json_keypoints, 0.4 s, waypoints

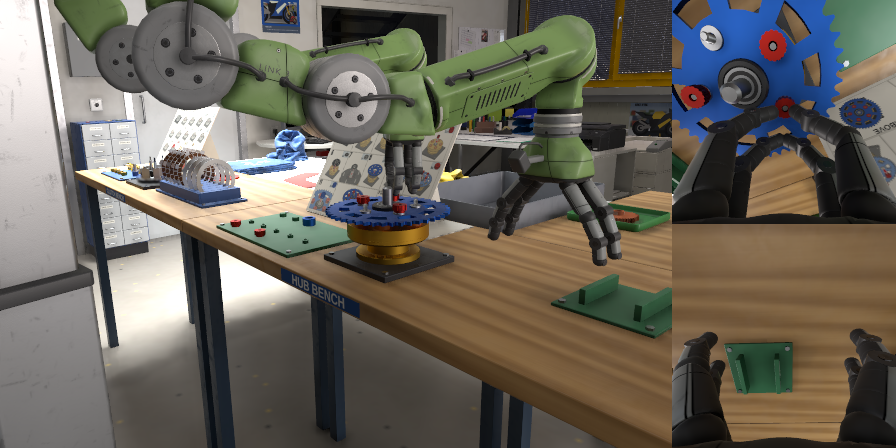R 458 -402 961, 0 0 -100, 16 99 0, 126, tips 19 -81 143, 18 80 143, -18 81 143, -18 -81 143. L 583 -55 983, 0 0 -100, 64 77 0, 10, tips 21 12 144, 18 -14 144, -18 -5 145, -18 4 145. Base. Camera -272 -695 1183, 70 67 -25, 69 -72 -3
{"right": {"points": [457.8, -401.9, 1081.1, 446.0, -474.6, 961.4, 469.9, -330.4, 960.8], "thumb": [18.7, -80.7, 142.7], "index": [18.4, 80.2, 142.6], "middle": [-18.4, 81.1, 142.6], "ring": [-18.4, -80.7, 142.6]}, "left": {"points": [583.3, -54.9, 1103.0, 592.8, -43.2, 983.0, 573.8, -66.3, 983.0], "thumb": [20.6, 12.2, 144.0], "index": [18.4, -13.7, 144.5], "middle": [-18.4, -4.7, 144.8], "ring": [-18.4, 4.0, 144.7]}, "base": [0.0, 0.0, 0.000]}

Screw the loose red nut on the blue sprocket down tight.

{"right": {"points": [459.1, -401.1, 1080.7, 447.1, -473.8, 961.1, 470.6, -329.6, 960.3], "thumb": [18.7, -81.2, 142.8], "index": [18.4, 80.9, 142.4], "middle": [-18.4, 80.7, 142.6], "ring": [-18.4, -80.5, 143.1]}, "left": {"points": [580.7, -48.2, 1123.0, 593.8, -32.4, 1003.1, 567.7, -63.0, 1002.9], "thumb": [18.2, 20.9, 147.0], "index": [18.4, -21.0, 147.4], "middle": [-18.4, -21.1, 146.9], "ring": [-18.4, 20.7, 146.8]}, "base": [-0.5, 0.5, 0.000]}
